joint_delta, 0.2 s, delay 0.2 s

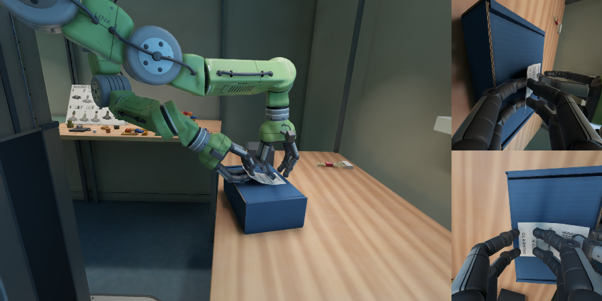R joints -29 30 20 41 146 104 -17, 574 75 111, 8 2 -100, -97 -23 -8, 21, tips 19 -19 147, 18 18 147, -18 18 147, -18 -18 146. L joints -42 -27 35 80 -30 -75 -88, 490 60 114, 78 22 -59, 57 14 81, 0, tips 18 5 146, 18 -6 146, -18 -7 145, -18 4 146. Torso joints 814. Base. Camera 433 -553 367, 0 95 -30, 100 1 2

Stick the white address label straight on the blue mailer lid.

R485534461472519457535501i500500500m500500500r500500500 L500501500499500500500500t500486493i500521488m500517491r500484492 B500500500
